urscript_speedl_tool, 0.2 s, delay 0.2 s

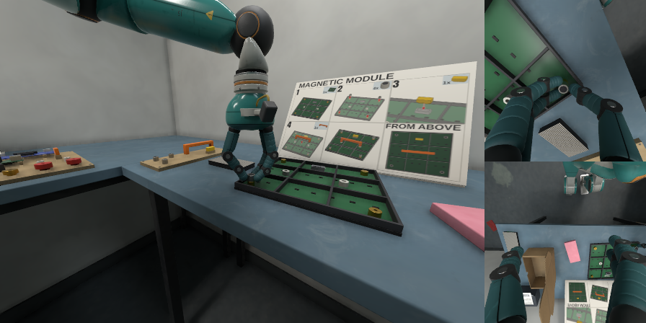R 232 -143 -9, 0 100 0, -84 0 54, 126, tips 0 -75 146, 12 74 147, -12 74 147. L 15 110 306, 0 100 0, -97 0 -25, 10, tips 0 14 145, 12 -12 146, -12 -14 146. Base. Head 33 16. Camera 942, 0 27 96, 100 0 0

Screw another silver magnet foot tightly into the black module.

speedl(in_tool([0.000, 0.000, 0.000, 0.00, 0.00, 0.00]), a=5) # right
rq_move(0) # right
set_thumb([0.000, 0.000, 0.000]) # right
set_index([0.000, 0.000, 0.000]) # right
set_middle([0.000, 0.000, 0.000]) # right
speedl(in_tool([0.004, -0.003, -0.002, 0.00, -0.01, -2.14]), a=5) # left
rq_move(215) # left
set_thumb([0.000, 0.000, 0.000]) # left
set_index([0.000, 0.007, 0.000]) # left
set_middle([0.000, 0.000, 0.000]) # left
set_base([0.000, 0.000, 0.00])
set_head([0.00, 0.00])
